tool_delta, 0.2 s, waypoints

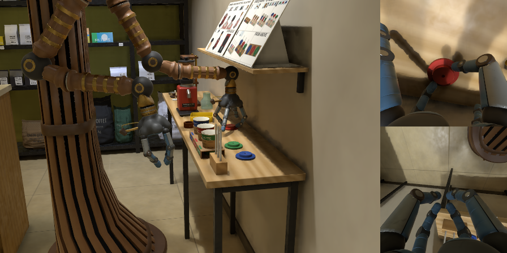R -114 509 1330, 23 96 -15, 58 -1 82, 25, tips 0 -22 179, 23 0 179, 0 23 179, -23 0 179. L 209 561 1991, 0 100 0, -94 0 35, 58, tips 0 39 170, 146 0 158, 0 -39 170, -146 0 157. Base. Camera 578, 0 27 96, 100 2 0

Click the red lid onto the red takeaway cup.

R500500500500500499501t500500500i501500500m500501500r500500500 L501500505500500500490t500495494i500500500m500505493r500500500 B500500500
